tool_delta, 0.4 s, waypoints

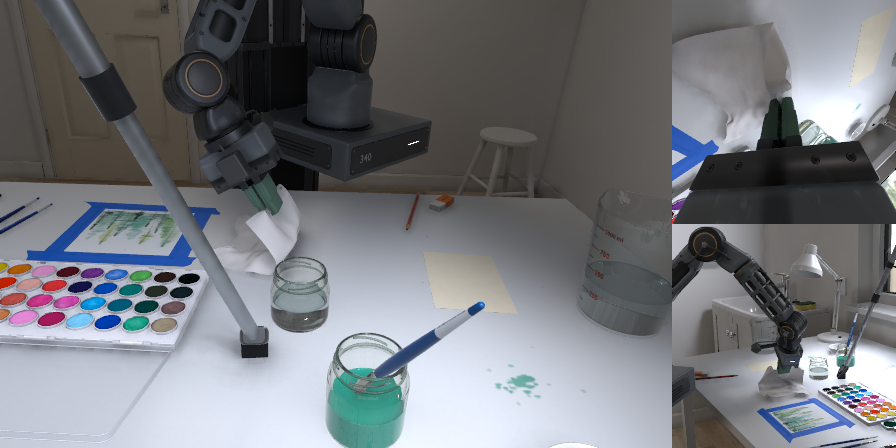R -79 283 642, 51 86 -5, 85 -52 -9, 2. Camera 358, 2 43 90, 100 -5 0

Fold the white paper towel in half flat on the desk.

R500497500500500500501
